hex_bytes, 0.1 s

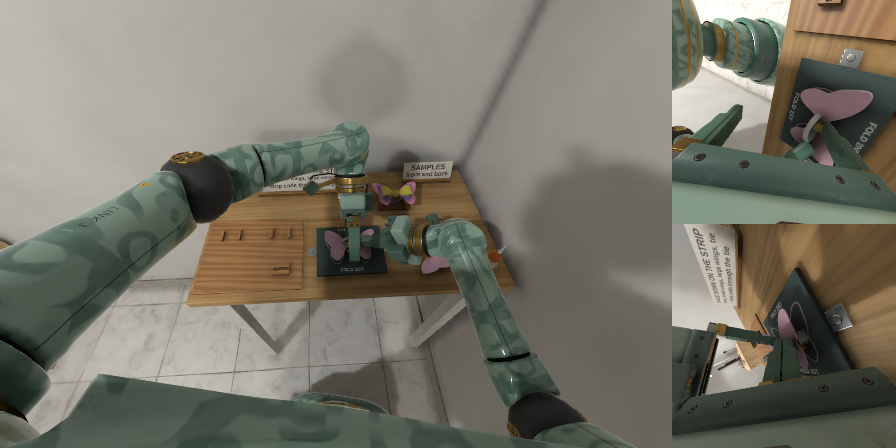R 77 519 338, -74 57 37, 51 82 -26, 0. L 35 485 307, 4 81 -58, -4 58 81, 110. Base. Head 7 53. Camera 559, 0 80 60, 100 0 0

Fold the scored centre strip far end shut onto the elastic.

800800800800800800F3F8047EC803800800800003800800800800800
